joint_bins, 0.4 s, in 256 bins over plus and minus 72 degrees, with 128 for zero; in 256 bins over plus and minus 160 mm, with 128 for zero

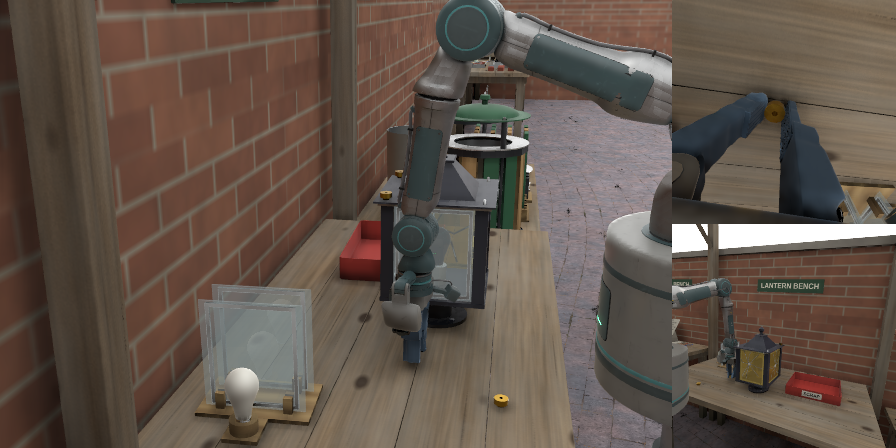R joints 0 63 110 -1 7 2, 504 3 24, 1 0 -100, 1 100 0, 22. Torso joints 301. Base. Camera 166 1273 684, 35 -89 -29, -93 -36 -1

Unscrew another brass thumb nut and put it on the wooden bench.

128 130 127 128 127 128 52 128 128 128 128
